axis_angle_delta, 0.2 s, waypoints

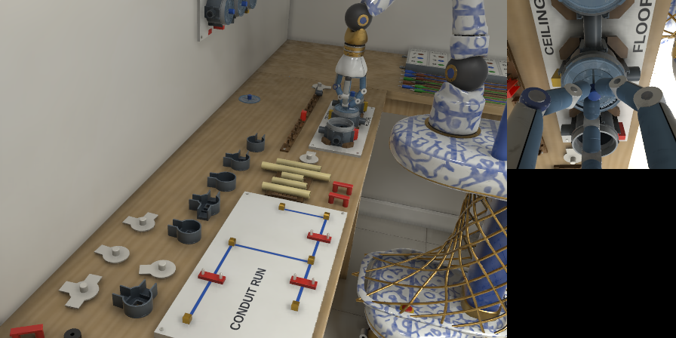R 371 63 78, -1 0 -100, -85 53 1, 8, tips 0 -10 145, 12 6 146, -11 6 146. Base. Camera 241 1546 655, 23 -84 -49, -96 -29 5

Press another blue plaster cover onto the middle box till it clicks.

rotation: -0.07 0.97 -0.22 0.6; gripper: 0.0; thumb: 0.0 1.1 -0.6; index: -1.9 -0.9 -1.0; middle: 1.6 -0.9 -0.9
base: 0.0 -0.1 0.0
